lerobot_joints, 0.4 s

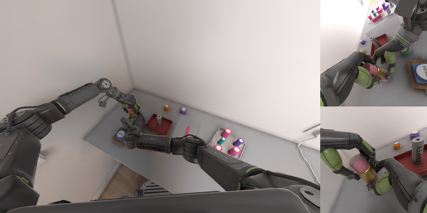R joints 40 -8 -85 68 -29 -78 166, 522 150 55, 70 53 -48, 60 -80 -1, 40, tips 16 20 124, 25 74 126, 7 75 125, -11 43 56, -22 41 51. L joints 70 38 -81 72 110 -64 -69, 524 153 104, 2 0 -100, 4 100 0, 39, tips 17 -19 124, 21 -73 125, 4 -74 126, -13 -67 121, -28 -68 109. Torso joints 452. Base. Head -3 50. Camera 98 -2 638, 65 -4 -76, -6 -100 0
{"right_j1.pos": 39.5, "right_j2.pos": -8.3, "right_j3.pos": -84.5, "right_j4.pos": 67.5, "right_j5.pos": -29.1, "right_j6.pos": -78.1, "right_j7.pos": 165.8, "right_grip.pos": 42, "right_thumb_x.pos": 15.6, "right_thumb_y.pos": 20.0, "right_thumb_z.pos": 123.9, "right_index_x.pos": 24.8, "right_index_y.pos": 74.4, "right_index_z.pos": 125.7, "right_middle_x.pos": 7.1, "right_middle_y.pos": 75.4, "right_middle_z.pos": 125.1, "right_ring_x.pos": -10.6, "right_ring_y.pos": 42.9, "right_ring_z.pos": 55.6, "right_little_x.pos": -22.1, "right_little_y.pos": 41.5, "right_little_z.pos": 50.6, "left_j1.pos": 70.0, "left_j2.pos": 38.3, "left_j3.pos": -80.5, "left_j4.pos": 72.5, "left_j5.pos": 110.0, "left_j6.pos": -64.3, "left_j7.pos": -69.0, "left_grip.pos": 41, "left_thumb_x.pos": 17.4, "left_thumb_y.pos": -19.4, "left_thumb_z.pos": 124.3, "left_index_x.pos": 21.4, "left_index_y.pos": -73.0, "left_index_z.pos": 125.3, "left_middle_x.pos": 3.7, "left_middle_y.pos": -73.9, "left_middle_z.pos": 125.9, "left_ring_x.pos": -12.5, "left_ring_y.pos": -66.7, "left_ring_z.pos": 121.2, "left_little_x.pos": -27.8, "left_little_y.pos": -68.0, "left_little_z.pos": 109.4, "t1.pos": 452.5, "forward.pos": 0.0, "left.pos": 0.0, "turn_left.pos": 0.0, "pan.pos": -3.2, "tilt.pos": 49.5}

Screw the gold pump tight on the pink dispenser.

{"right_j1.pos": 39.4, "right_j2.pos": -8.4, "right_j3.pos": -84.7, "right_j4.pos": 67.1, "right_j5.pos": -28.8, "right_j6.pos": -77.8, "right_j7.pos": 165.6, "right_grip.pos": 26, "right_thumb_x.pos": 14.7, "right_thumb_y.pos": 58.0, "right_thumb_z.pos": 109.1, "right_index_x.pos": 22.3, "right_index_y.pos": 53.0, "right_index_z.pos": 120.3, "right_middle_x.pos": 5.2, "right_middle_y.pos": 54.1, "right_middle_z.pos": 117.9, "right_ring_x.pos": -10.8, "right_ring_y.pos": 43.1, "right_ring_z.pos": 55.2, "right_little_x.pos": -21.7, "right_little_y.pos": 41.4, "right_little_z.pos": 50.7, "left_j1.pos": 71.7, "left_j2.pos": 27.9, "left_j3.pos": -79.3, "left_j4.pos": 55.0, "left_j5.pos": 113.0, "left_j6.pos": -84.2, "left_j7.pos": -96.4, "left_grip.pos": 25, "left_thumb_x.pos": 15.3, "left_thumb_y.pos": -57.6, "left_thumb_z.pos": 110.3, "left_index_x.pos": 19.9, "left_index_y.pos": -51.8, "left_index_z.pos": 119.5, "left_middle_x.pos": 4.6, "left_middle_y.pos": -58.9, "left_middle_z.pos": 121.5, "left_ring_x.pos": -12.5, "left_ring_y.pos": -66.5, "left_ring_z.pos": 121.2, "left_little_x.pos": -27.8, "left_little_y.pos": -67.8, "left_little_z.pos": 109.4, "t1.pos": 452.2, "forward.pos": 0.0, "left.pos": 0.0, "turn_left.pos": 0.0, "pan.pos": -3.1, "tilt.pos": 49.5}
